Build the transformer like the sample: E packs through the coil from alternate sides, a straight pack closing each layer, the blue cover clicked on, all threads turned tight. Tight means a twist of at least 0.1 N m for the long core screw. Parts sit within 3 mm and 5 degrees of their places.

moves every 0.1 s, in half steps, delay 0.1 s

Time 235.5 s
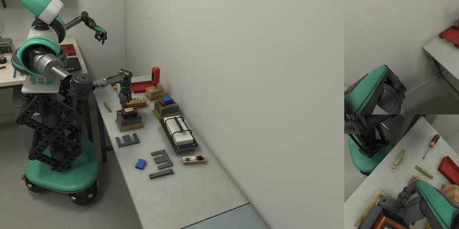C536 R447728576521586453471551581006t513535623i523555624m506558624r489543556l478542551e408654509 L382692730500600500411500455000t521456581i517452625m506456575r490460566l478461559e286683710

R507502490500512500500
R506506492500506500500
R503510497
hold
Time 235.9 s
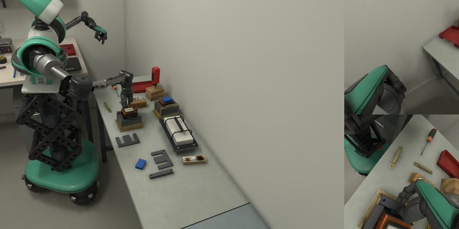C536 R448729574519586452475551582006t513535623i523555624m506558624r489543556l478542551e408655508 L382692730500600500411500455000t521456581i517452625m506456575r490460566l478461559e286683710

R500502500
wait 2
Rt505526489i499491496m499489495r500500501l500499500
Rt503514495i500498499m500495498r500500502l501498503
Rt502500500i500506501m500503501r501498505l501498506
Rt502495501i500509501m500506501r501498508l501498507
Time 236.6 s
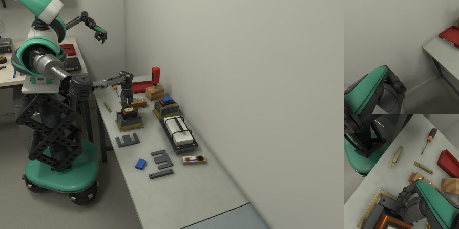C536 R448729574519586452475551582006t513535624i523555624m506558624r490542558l478541553e408655508 L382692730500600500411500455000t521456581i517452625m506456575r490460566l478461559e286683710

Rt502494501i501508501m500506501
Rt500495501i501504501r500500504
Rm500501500l500500501
Rr500500501
